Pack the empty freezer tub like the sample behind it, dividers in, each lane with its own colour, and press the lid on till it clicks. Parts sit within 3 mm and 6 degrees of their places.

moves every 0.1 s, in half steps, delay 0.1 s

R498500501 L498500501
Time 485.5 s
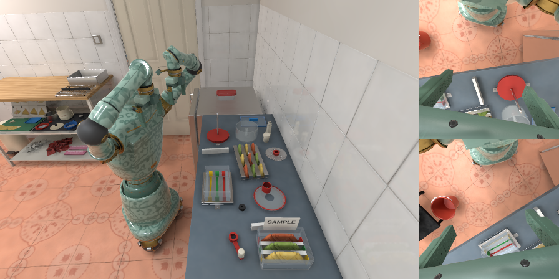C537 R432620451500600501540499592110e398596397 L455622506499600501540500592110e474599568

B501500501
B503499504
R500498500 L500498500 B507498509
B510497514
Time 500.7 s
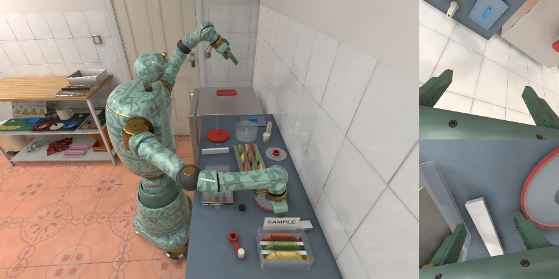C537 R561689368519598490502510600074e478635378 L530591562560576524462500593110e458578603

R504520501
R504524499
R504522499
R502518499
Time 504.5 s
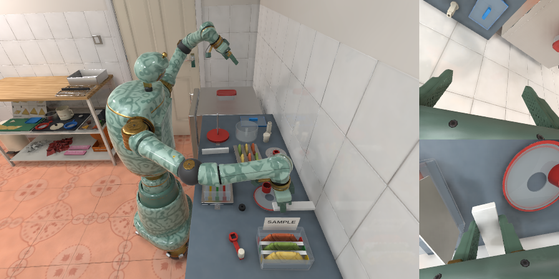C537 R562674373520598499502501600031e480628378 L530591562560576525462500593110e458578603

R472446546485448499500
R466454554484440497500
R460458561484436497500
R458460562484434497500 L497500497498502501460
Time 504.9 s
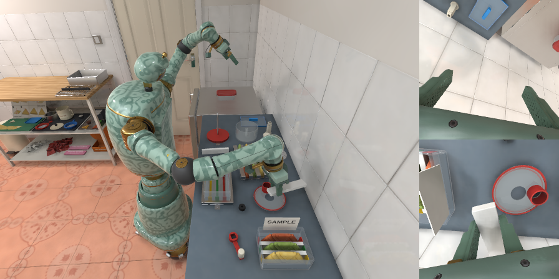C537 R556662382522597496469511594031e475622373 L530592562560576524462500593110e458578603

R461460563484434497500 L489506481494506502460
R463462564485436495500 L480516461489510506460
R462464565488436490500 L470526441484516510460
R462466565489434487500 L465532425481522511467
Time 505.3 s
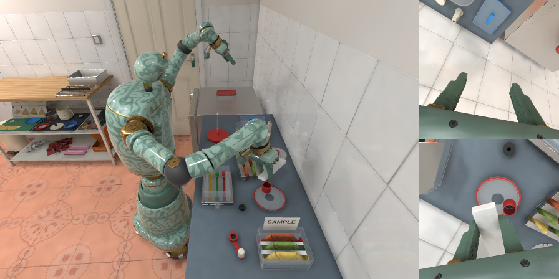C537 R549654396527596496430522568031e471618369 L528593558559578519466503594065e459579603

R462468565491434486500 L460534419479524512500
R464468566491436486500 L460534417479524512500
R462468567493436486500e483488489 L460534417477524513500
R462470567493436486500 L458532417478524514500
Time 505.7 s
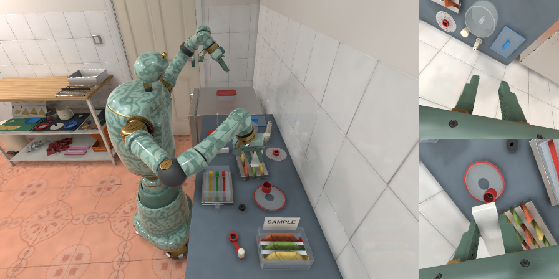C537 R541647409536593504410534527031e467617366 L521600541554584499480514597032e463583603

R461474569496436484500 L458532417478524514500
R461476569501434485500 L458534417477524513500
R461476569505434483500 L458534417477524513500
R461478569505436483500 L458532417477524513500
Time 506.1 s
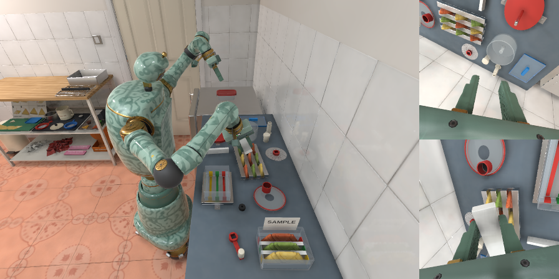C537 R533641424541589519412544483031e464616364 L512607524544587477495528596032e469587602

R459480570505436483500 L458530417478524514500
R457482571505436483500 L456532418478524514500
R455484569510436486500 L456530418477524513500
R453484570513436489500 L456530418477526513500
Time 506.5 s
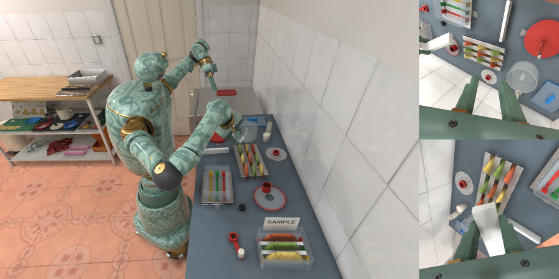C537 R525637438538584540435554447031e464618364 L503614507530585457507543590032e477593598

R453484570516434490500 L456530418477526513500
R455486569516436490500 L458530417477524513500
R455486565514438491500 L457530420477524513500
R457488558514442491500 L458528424479524512500
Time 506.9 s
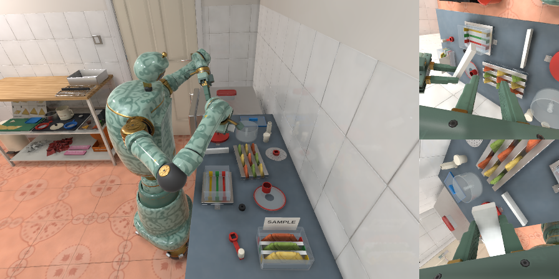C537 R515634453520577561469564430031e467621366 L494620490513579440517558580032e486600592

R467490544511456494500 L466522440483518510500
R478494529508472497500 L476514457487512507500
R488496513504488499500 L486506478492508503500
R495498504
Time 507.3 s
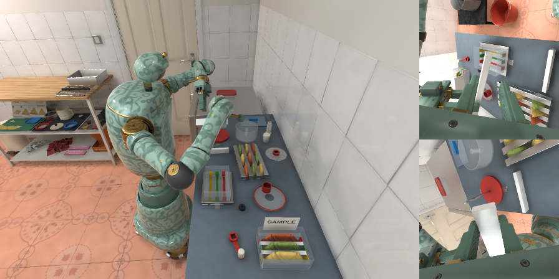C537 R509633462502571570496570429031e472624370 L487625477499571430522568570032e492608585

hold
hold
R500500500
hold
B500498499
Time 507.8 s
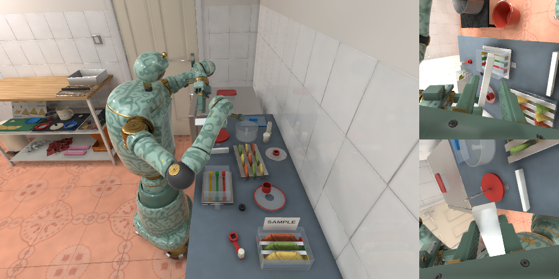C537 R508632463501571571497571429031e472624370 L487625476498570429523569568032e493608584

B499492497
B498483494
B498473491
B497465488
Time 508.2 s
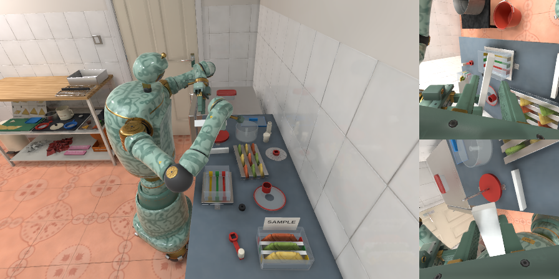C537 R507632455502571570496570429031e469624363 L486625469497570429524570568032e493609577

B496458486
B495453484
B495449483
B494446482
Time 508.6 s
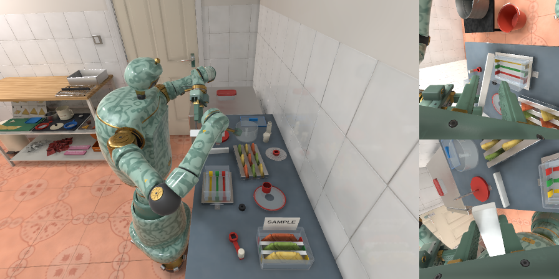C537 R503632435505571570493571429031e463624347 L482625449494570429527569567032e494609560

B494445482
B495446482
B495449482
B495453484
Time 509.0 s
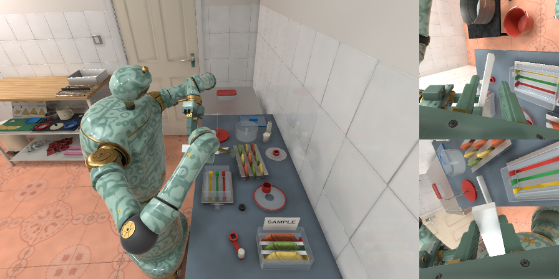C537 R496632406509571570489571430031e452624321 L476625422490570430530569565032e494608532

B496459486
B497466488
B497473491
B498482494
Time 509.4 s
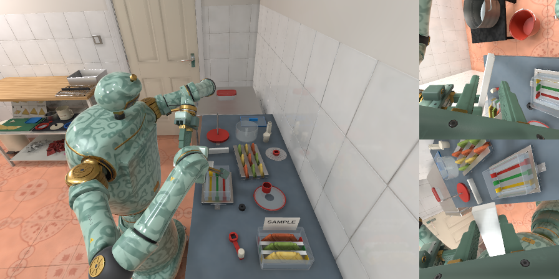C537 R490632386511571570486571431031e442624302 L471626402488571430533569564032e493608511

B499492497
hold
hold
L507506489501498502500
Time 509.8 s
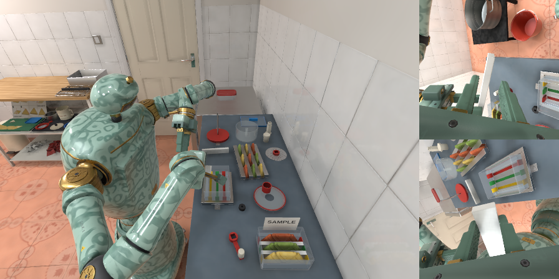C537 R489632383512571570486571431031e439624297 L470626399487570430533569564032e493608505

L511514471503498501500
L514520463503498503500
L516524462503496503500
L509524467
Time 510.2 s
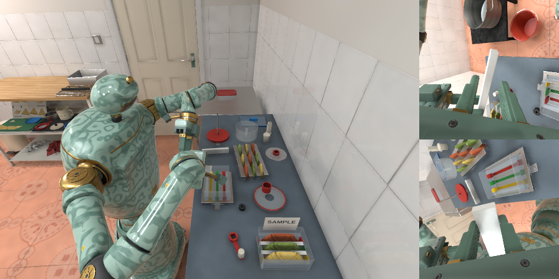C537 R489632383512571570486571431031e439624297 L473629393487572431531569566032e494609501

L499524473
L495520480
L496516484
L497510491
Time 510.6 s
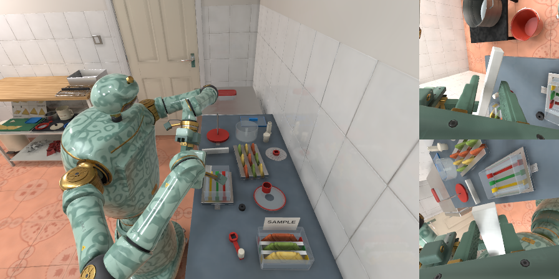C537 R489632383512571570486571431031e439624297 L473634388487572432530568566032e496611495

hold
hold
L501498502500500500477
hold
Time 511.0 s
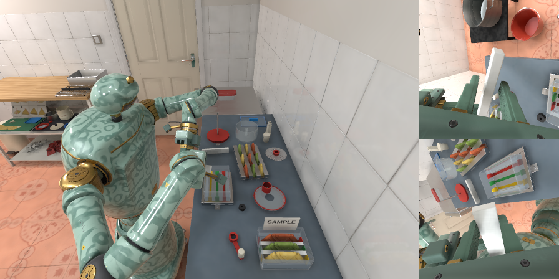C537 R489632383512571570486571431031e439624297 L473635387487572432530568566027e496611494

hold
hold
L498498501500500500496
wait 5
L497498499
hold
hold
hold
R500500500500500500515
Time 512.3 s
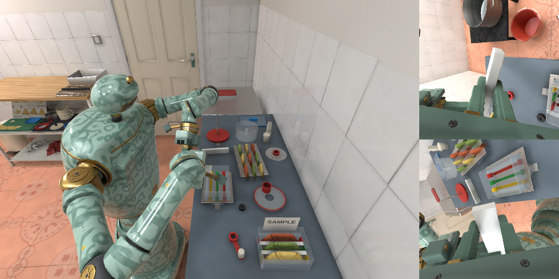C537 R489632383512571570486571431031e439624297 L473635387487572432530568566012e496611494

hold
L500498500
hold
R497494497
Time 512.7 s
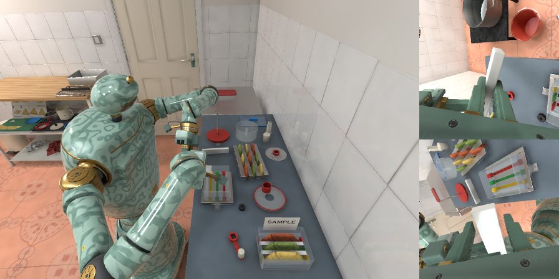C537 R489632383512571570486571431046e439624297 L473634387487572432530568566012e496611494

R495484487
R495472474
R494462464
R494464466
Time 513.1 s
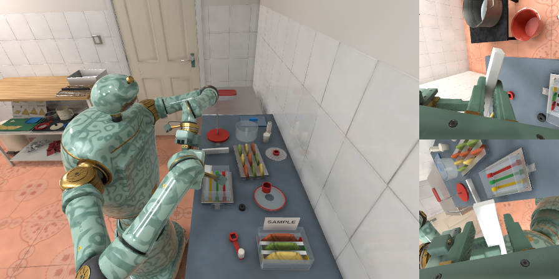C537 R488629379512571570486571431046e438623296 L473634387487572432530568566012e496611494

R493472475
R495484487
R498492494
hold
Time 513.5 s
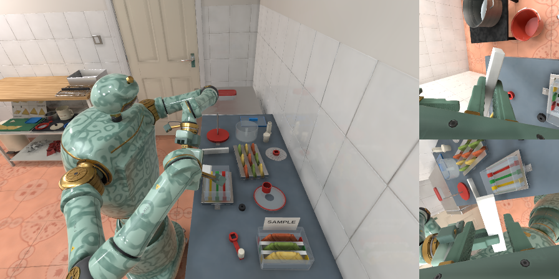C537 R488624374512571570486571431046e435620294 L473635387487572432530568566012e496611494

hold
hold
R500500481 L506506504503490503500
R502500457 L513514508506480506500
R503500425 L524524513512466510500
